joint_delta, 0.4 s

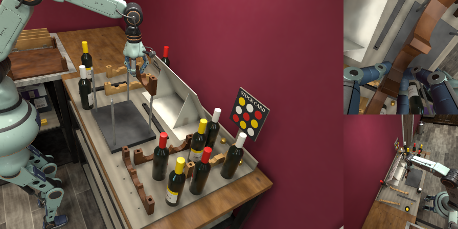R joints 22 25 79 -1 69 159, 514 -218 283, 3 -6 -100, -100 1 -3, 12, tips 0 -24 146, 6 7 143, -4 7 143. Torso joints 311. Base. Camera 112 -1079 868, 45 61 -65, 85 -51 11

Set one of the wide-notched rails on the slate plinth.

R497539574498386504514t500533480i472479471m528478470
